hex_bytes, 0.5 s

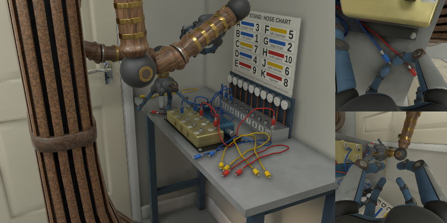R 91 287 1404, -51 56 66, 32 -58 75, 52, tips 0 -36 179, 36 0 179, 0 36 179, -36 0 179. L -17 642 1568, 8 100 -2, -27 0 -96, 18, tips 0 19 163, 146 0 157, 0 -19 163, -146 0 158. Camera 1485, -1 38 93, 100 3 0

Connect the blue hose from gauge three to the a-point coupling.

801800801800800800BBA800800800800800800800800800800800800862822834800800800E7D800800800800800800800800800800800800
